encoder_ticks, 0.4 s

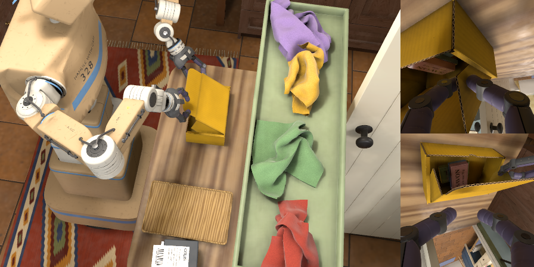R joints 110 37 -96 118 -56 -3 78, 434 -94 229, 35 48 -80, -20 88 44, 25, tips 0 -21 146, 0 20 147. L joints 78 35 -98 119 -38 -51 28, 462 100 98, 65 -36 -67, 48 88 0, 0, tips 0 7 145, 0 -8 147. Torso joints 466. Base. Camera 584 -960 1646, -6 48 -88, 99 14 1
3296,2465,959,3390,1414,2011,2933,25,0,-21,146,0,20,147,2941,2452,933,3403,1617,1468,2367,0,0,7,145,0,-8,147,466,0,0,2048

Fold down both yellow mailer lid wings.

3244,2316,1001,3228,1429,2083,3054,25,0,-21,146,0,20,147,2941,2452,933,3401,1617,1472,2365,0,0,1,143,0,12,136,466,0,0,2048
